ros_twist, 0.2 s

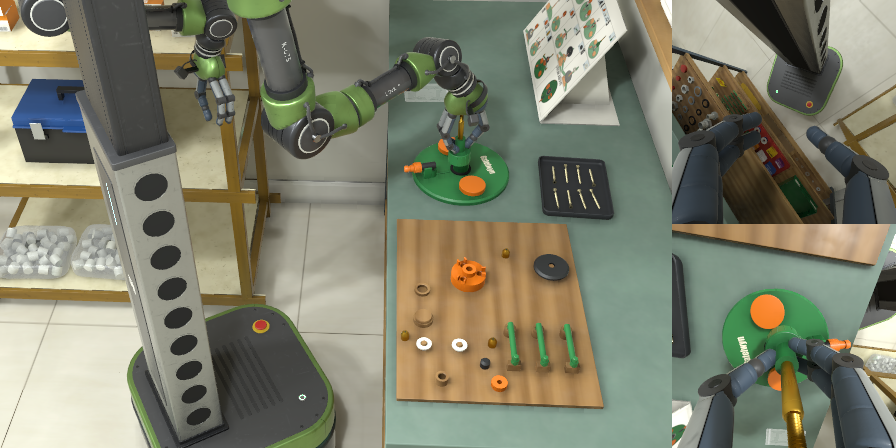R 546 -159 968, -1 -1 -100, -96 29 0, 12, tips 0 -15 144, 12 14 147, -12 14 146. L 116 189 961, -9 -39 -92, -24 90 -36, 49, tips 0 34 146, 12 -32 146, -12 -33 147. Base. Camera -351 -1330 2118, 33 64 -69, 89 -46 -1

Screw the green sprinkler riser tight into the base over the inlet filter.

right_twist: {linear: {x: 0.075, y: 0.066, z: -0.055}, angular: {x: 0.00, y: -0.01, z: 0.44}}
right_gripper: {position: 0.000}
right_thumb: {thumb_x: 0.000, thumb_y: 0.000, thumb_z: 0.000}
right_index: {index_x: 0.000, index_y: 0.000, index_z: 0.000}
right_middle: {middle_x: 0.000, middle_y: 0.000, middle_z: 0.000}
left_twist: {linear: {x: 0.002, y: 0.001, z: 0.000}, angular: {x: 0.00, y: 0.00, z: 0.00}}
left_gripper: {position: 0.050}
left_thumb: {thumb_x: 0.000, thumb_y: 0.000, thumb_z: 0.000}
left_index: {index_x: 0.000, index_y: 0.000, index_z: 0.000}
left_middle: {middle_x: 0.000, middle_y: 0.000, middle_z: 0.000}
cmd_vel: {linear: {x: 0.000, y: 0.000}, angular: {z: 0.00}}
